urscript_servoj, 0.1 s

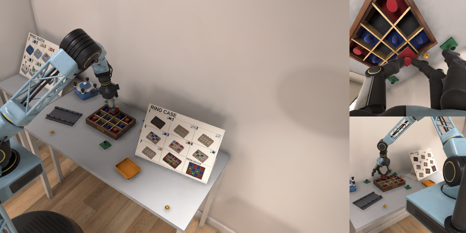R joints 28 47 44 106 -59 42 4, 751 27 894, 17 -8 -98, 68 73 6, 16, tips 0 -21 176, 30 94 176, 0 19 178, -30 95 176. Torso joints 508. Camera -209 -905 1987, 67 35 -65, 54 -83 11
servoj([0.4834, 0.8194, 0.7598, 1.8522, -1.0327, 0.7333, 0.0634])
rq_move(228)
set_thumb([0.000, -0.021, 0.176])
set_index([0.030, 0.094, 0.176])
set_middle([0.000, 0.019, 0.178])
set_ring([-0.030, 0.095, 0.176])
set_torso([0.508])

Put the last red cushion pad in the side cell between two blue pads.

servoj([0.4770, 0.8255, 0.7505, 1.8545, -1.0419, 0.7232, 0.0725])
rq_move(253)
set_thumb([0.000, -0.012, 0.172])
set_middle([0.000, 0.006, 0.173])
set_ring([-0.030, 0.094, 0.177])
